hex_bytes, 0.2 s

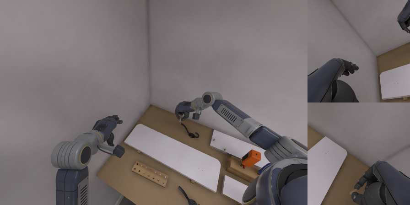R 158 613 473, 0 100 0, -84 0 55, 0, tips 15 36 124, 16 56 125, 7 44 70, -10 40 62, -21 40 56. L -161 493 296, 4 97 26, -14 26 -96, 96, tips 15 12 123, 21 -106 124, 4 -106 125, -13 -107 122, -28 -104 102. Base. Camera 1707, 0 71 70, 100 0 0

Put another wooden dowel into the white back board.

81B8197F68077F9800FF98008008008008008008008008008008008008008008007DA80F7FE80380B7FD000800800800800800800800800800800800800800800800808766798
